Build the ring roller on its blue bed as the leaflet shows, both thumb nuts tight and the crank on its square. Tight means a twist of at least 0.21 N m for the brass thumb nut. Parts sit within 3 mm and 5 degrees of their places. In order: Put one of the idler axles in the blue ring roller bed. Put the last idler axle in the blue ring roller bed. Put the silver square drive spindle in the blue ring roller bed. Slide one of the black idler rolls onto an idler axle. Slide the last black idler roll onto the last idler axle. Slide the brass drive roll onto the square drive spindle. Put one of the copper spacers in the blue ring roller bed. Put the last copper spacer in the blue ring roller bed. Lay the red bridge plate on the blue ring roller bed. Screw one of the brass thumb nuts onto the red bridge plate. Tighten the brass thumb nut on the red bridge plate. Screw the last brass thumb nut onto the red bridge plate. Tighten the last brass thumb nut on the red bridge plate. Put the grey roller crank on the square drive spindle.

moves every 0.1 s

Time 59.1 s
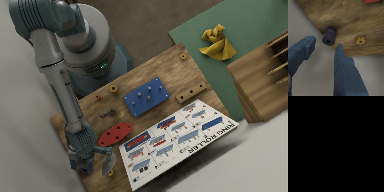C580 R446738221492586449599500483048e431636334

R500500501
R499508499
R499517497
R498523495
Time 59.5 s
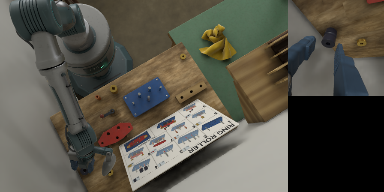C580 R446742220492586449599500483048e431637332

R498523495
R497518496
R497513497
R498507499
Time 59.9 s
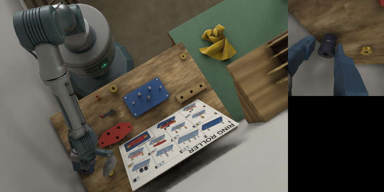C580 R445751217492586449599500483048e432640326

hold
R500498501
R500498501500500500475
hold
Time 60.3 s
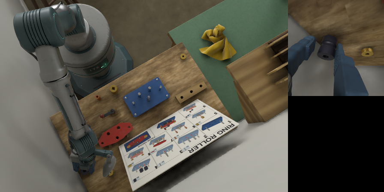C580 R445752217492586449599500483048e432641326

hold
R500498501
hold
hold
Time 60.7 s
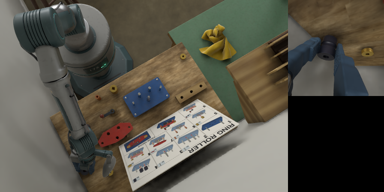C580 R444752217492586450599500483036e432641326

hold
hold
R499490505
R497481509
R495473514
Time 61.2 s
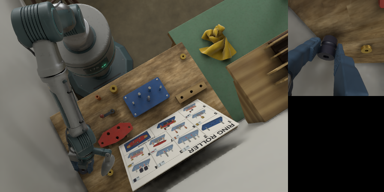C580 R444747219492586449599500483036e431639329

R496471517
R507471527500497500500
R519474538500493500500
R528480544500490500500
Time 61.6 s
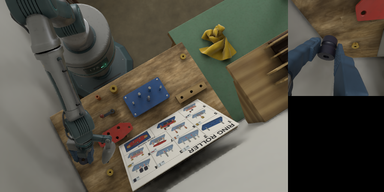C580 R448735232495585448600499490036e429632342

R532486544501489500500
R535490544501488500500
R535490545501488500500
R535490546501488500500
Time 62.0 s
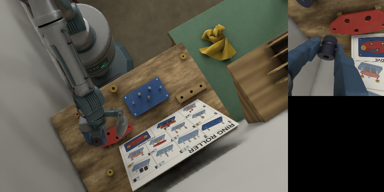C580 R462731250503586448600500507036e428627358

R535490546501488499500
R535490545501488499500
R535490545501488500500
R535490545501488500500
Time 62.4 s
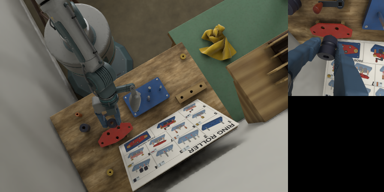C580 R477727269512586450597501524036e425625370

R535490546501488499500
R535490545501488499500
R535490545501488500500
R535490545501488500500
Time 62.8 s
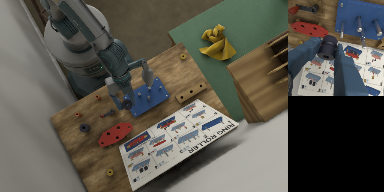C580 R492723288520586453592501540036e419625379

R533493543501489499500
R525503534501491499500
R516513522501494499500
R508517510
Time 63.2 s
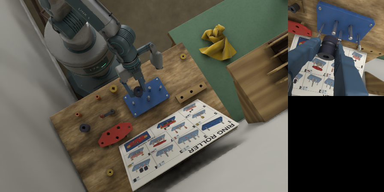C580 R501725300526586455587500550036e418625380

R503516503
R500510501
hold
hold
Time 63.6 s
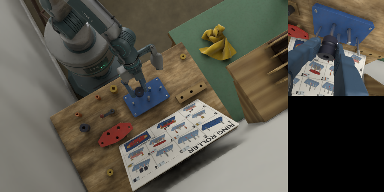C580 R502729301526586456587499550036e420625379

hold
hold
hold
R499499500
R498499500
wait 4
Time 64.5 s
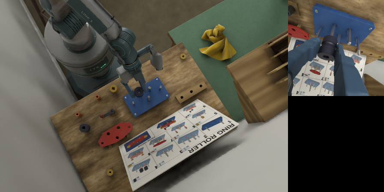C580 R501729301526586456587499550036e420625379

R499500500500499500500
R499502500
R499504500
R499504501
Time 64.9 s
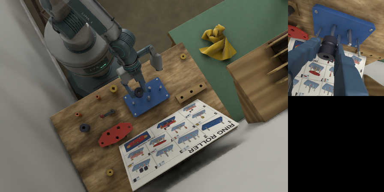C580 R501731300526586456586499551036e420625378

R499504501
R499504501
R500503501
hold
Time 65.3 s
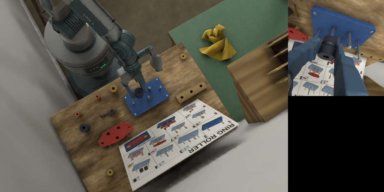C580 R501733300526586456586499551036e421625377

hold
R499500500
R499507500
R499515500
R499521501
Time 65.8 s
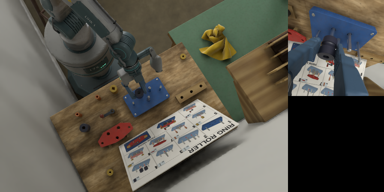C580 R501736300526586456586500551036e423625376

R499523501499500500500
R500518501
R499512501500500500500
R499507501
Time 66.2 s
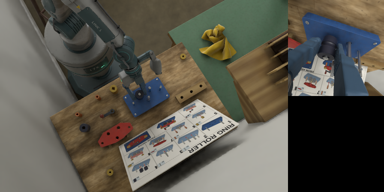C580 R501744300526586456586500551036e428625372

R499505500500500500510
R499502500500500500509
hold
R499499501
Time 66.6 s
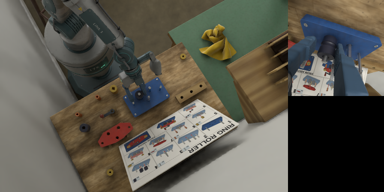C580 R501746300526586456586500551046e429625371

hold
hold
hold
hold
R500490501
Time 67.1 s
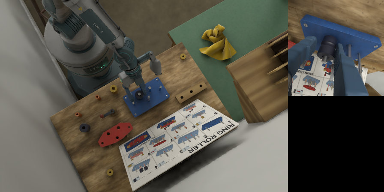C580 R501746300526586456586500551045e429625371

R501480502
R500470502
R497465499
R484465492503499502500
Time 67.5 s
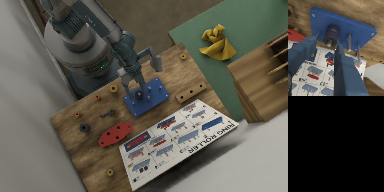C580 R501733300526586456586500551045e423625376

R470470484505498504509
R459483478507497504500
R453496474507496505500
R450503472508496506500
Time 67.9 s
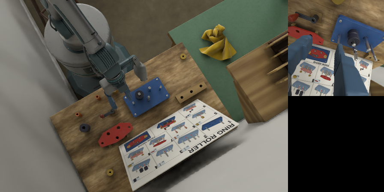C580 R483728290523591467583499555054e418625380

R449505472508496507500
R448504472507496507500
R448504472507496507500
R448505472507497507500
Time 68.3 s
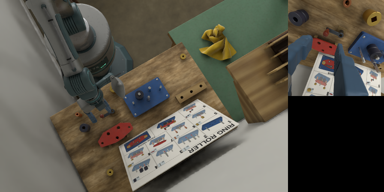C580 R462729278517596479580499560054e421625373

R448505472507497507500
R451505474507496508500
R456507477506497507500
R472513485504498505500
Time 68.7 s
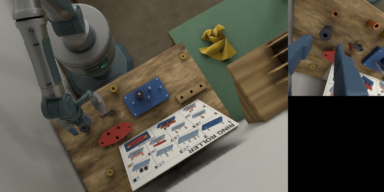C580 R443732267511599489577499564054e422626360

R487517494
R496512500
hold
hold
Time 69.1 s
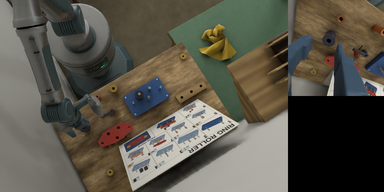C580 R441736267509599490576499565054e423627356

hold
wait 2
R501499501
hold
R501499502
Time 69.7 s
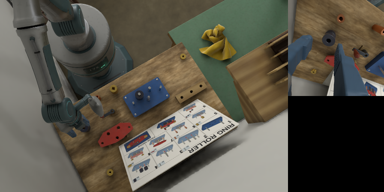C580 R441736267509599490576500565054e423627356

hold
hold
hold
R501509499
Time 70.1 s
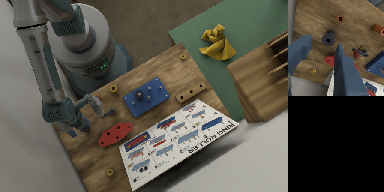C580 R442737267509599490576500565054e423627356

R501519498
R501524497
R501523497
R500520498
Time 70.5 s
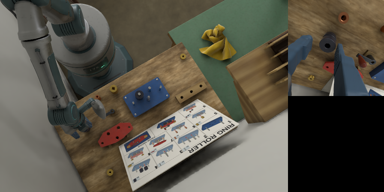C580 R442747265509599490576500565054e424629350

R499515499
R499507500
hold
hold
R500499501500500501469
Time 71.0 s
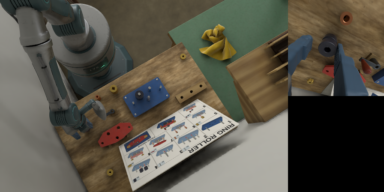C580 R442750265509599490576500565054e424630347

hold
R501499501500500500500
hold
hold
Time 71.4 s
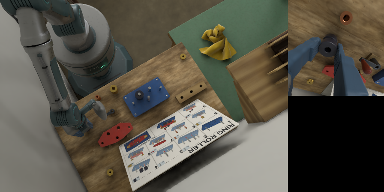C580 R442750265508599490576500565037e424630347

hold
hold
hold
R500490501
R500481501
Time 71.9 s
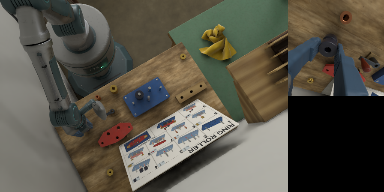C580 R442748265509599490576500565036e424630348

R499472502
R501468503500499500500
R507464510500494500500
R515464519500487500500
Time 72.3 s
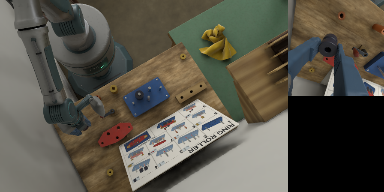C580 R444734267509599490572500569036e423627356

R525473530500479501500
R531484538501473501500
R534492542501470500500
R535494543501469500500
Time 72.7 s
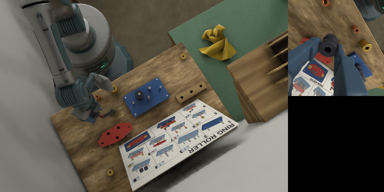C580 R457728283511599494539501592036e423625368

R537494541501468500500
R539494538501468500500
R543495533501468500500
R546495528501467500500
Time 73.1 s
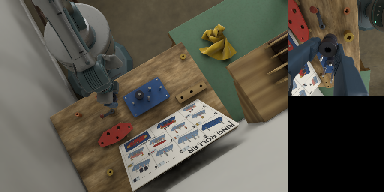C580 R474726298511599500493501600036e422625374

R549495523501467500500
R550494519501468499500
R550494518501468499500
R548495517501470500500
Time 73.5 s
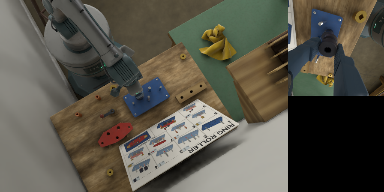C580 R496724306509599505448500585036e428625369

R541499514500475500500
R530503510500481499500
R516508505500489499500
R505512502
